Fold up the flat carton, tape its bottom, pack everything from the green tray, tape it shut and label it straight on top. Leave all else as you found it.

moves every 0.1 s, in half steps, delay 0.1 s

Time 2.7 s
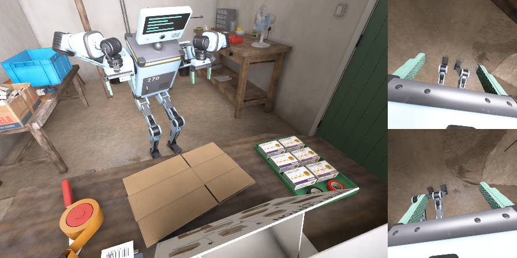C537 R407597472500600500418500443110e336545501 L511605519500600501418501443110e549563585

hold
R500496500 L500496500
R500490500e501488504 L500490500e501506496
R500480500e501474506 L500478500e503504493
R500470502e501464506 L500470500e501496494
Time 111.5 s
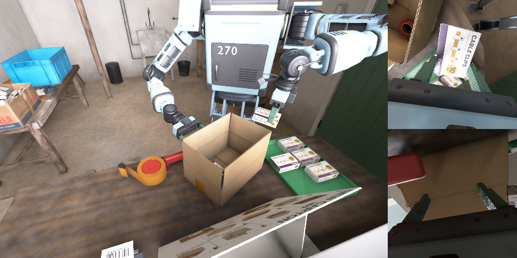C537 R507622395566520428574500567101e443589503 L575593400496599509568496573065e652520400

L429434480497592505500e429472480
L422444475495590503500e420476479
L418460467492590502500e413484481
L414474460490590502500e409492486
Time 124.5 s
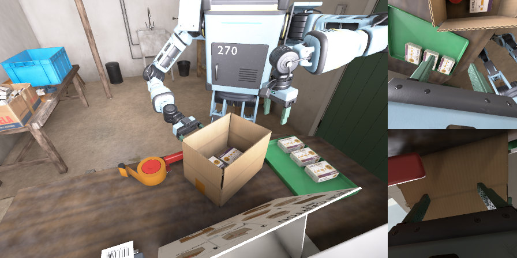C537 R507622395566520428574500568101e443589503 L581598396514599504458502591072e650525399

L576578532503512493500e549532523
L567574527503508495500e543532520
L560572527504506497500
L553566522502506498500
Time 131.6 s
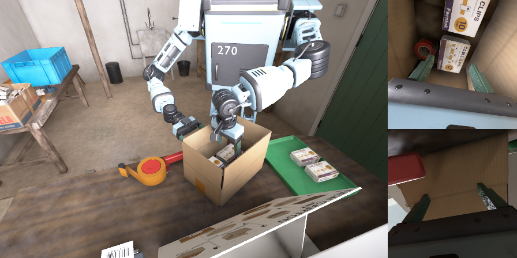C537 R507622395566520428574500567101e443589503 L533613382515598513433501574075e595538397

L506378501e522428489
L528396496500502502500e543440489
L555418491501502504500e567452489
L589446484501504504500e595466487
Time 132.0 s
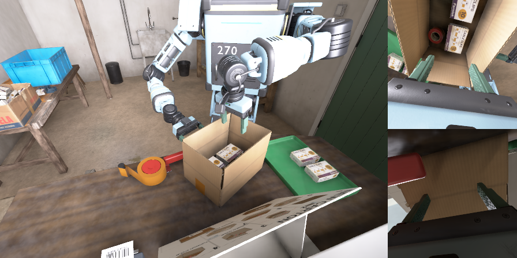C537 R507622395566520428574500567101e443588503 L539591381514598513434500575075e605524395

L613474483500508502500e612480490
L625492483500512500500e616488497
L625500483498516498500e612492508
L625516481497518495500e603500514
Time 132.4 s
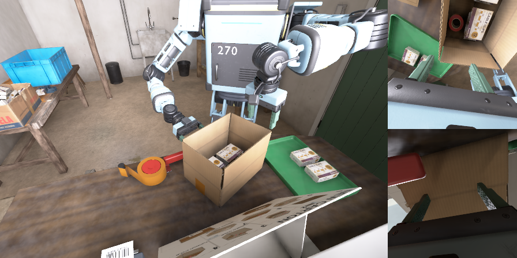C537 R507622395566520428574500567101e443588503 L565587378514598511440500580075e630521394

L623530482496520493500e593508518
L618542480497522495500e586514522
L614550479497522495500e580518525
L608562478499520496500e570524525
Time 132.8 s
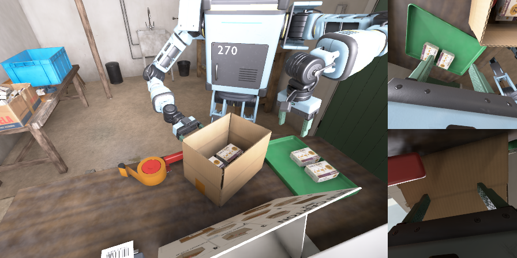C537 R507622395566520428574500567101e443588503 L590596374519598506454504588075e649523399

L600570480501518496500e562528524
L591568484502516498500e552526526
L583568487502514500500e546526525
L573564489502512502500e537524523
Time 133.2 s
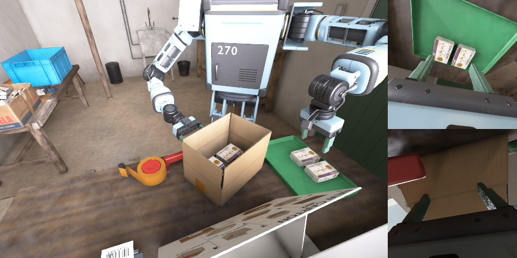C537 R507622395566520428574500567101e443588503 L612612370521598505466503594075e661529404

L566566495502510502500e530524518
L560556494502508502500
L555552497502508502500
L534530497
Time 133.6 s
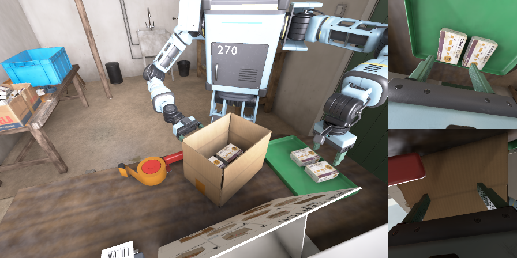C537 R507622395566520428574500567101e443589503 L624623369520598505472500596075e666534408

hold
L500500500500500500500
hold
L500504500
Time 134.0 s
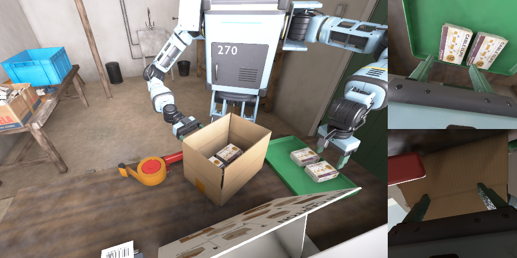C537 R507622395566520428574500567101e443588503 L625625369520598505472500596075e667534409

L504524501502500500500
L510544500
L513552502
L511552502
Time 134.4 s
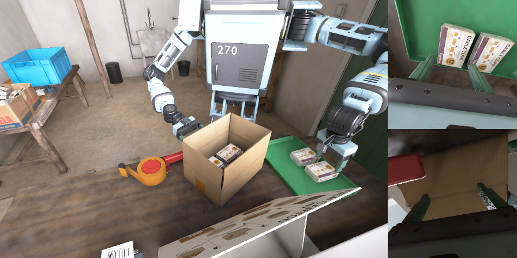C537 R507622395566520428574500567101e443589503 L627632369520598506472499596075e666538408

L509552504
L511548504500500498480
L507530503
hold
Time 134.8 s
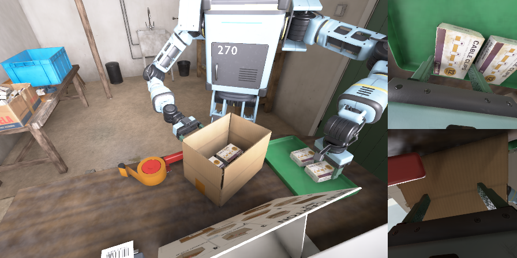C537 R507622395566520428574500567101e443588503 L629641370521598506472500596065e664542408

hold
L500498500
L498468498e511478502
L491430496498498502500e517462505
